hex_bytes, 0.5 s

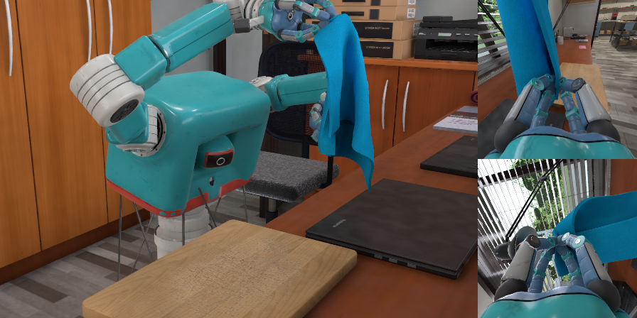R 140 17 900, 70 6 -71, 57 55 61, 0, tips 0 -6 120, 7 0 121, 0 6 119, -10 0 123. L 153 208 933, -28 4 -96, -72 -67 18, 1, tips 0 6 124, 7 0 124, 0 -8 125, -7 0 126. Camera 399, 0 27 96, 100 0 0

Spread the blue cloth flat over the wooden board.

8187599B779F7575B1FFF8008008008008008008008008008008008009877D97DD905885B28FFF800800800800800800800800800800800800
